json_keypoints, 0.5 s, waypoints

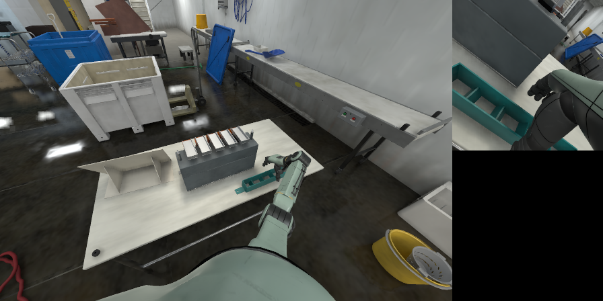R 764 -21 97, 0 1 -100, 68 73 0, 114, tips 20 -9 149, 28 124 149, 5 125 150, -16 124 145. Base. Head 21 45. Camera 106 30 881, 66 26 -71, 37 -93 0
{"arm": {"points": [763.6, -22.2, 217.0, 717.9, -70.8, 96.7, 809.2, 27.8, 97.3], "thumb": [19.7, -9.1, 148.6], "index": [27.6, 123.8, 149.3], "middle": [5.4, 125.1, 149.9], "ring": [-16.0, 123.6, 145.2]}, "base": [0.0, 0.0, 0.000], "head": [0.374, 0.786]}

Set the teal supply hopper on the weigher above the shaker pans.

{"arm": {"points": [766.0, -17.7, 199.8, 724.2, -60.8, 79.8, 807.8, 25.5, 79.9], "thumb": [19.5, -2.7, 149.0], "index": [27.5, 115.0, 150.4], "middle": [5.5, 116.3, 149.9], "ring": [-15.9, 114.7, 145.2]}, "base": [0.1, 0.0, 0.000], "head": [0.375, 0.786]}
